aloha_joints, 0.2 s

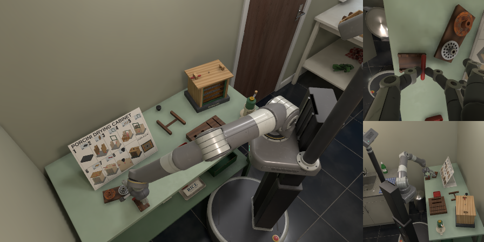R joints -45 72 -30 76 17 41 47, 680 239 61, 16 -16 -97, 68 -70 22, 5, tips 0 -16 175, 30 102 173, 0 12 178, -30 106 172. Torso joints 982. Base. Camera 372 781 1357, 9 -63 -77, -99 -12 -1
[-0.782, 1.257, -0.525, 1.319, 0.296, 0.723, 0.829, 0.04, 0.000, -0.016, 0.175, 0.030, 0.102, 0.173, 0.000, 0.012, 0.178, -0.030, 0.106, 0.172, 0.982, 0.000, 0.000, 0.000]

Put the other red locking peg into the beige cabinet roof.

[-0.782, 1.257, -0.525, 1.317, 0.295, 0.726, 0.829, 0.00, 0.000, -0.006, 0.172, 0.030, 0.095, 0.177, 0.000, -0.003, 0.171, -0.030, 0.105, 0.172, 0.982, 0.000, 0.000, 0.001]
